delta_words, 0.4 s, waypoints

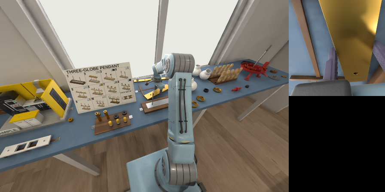R 101 542 656, -1 100 1, 54 1 -84, 55. Base. Camera 1429, 0 69 72, 100 0 0

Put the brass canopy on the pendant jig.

R right 4 up 103 near 25 cw 6 close 19
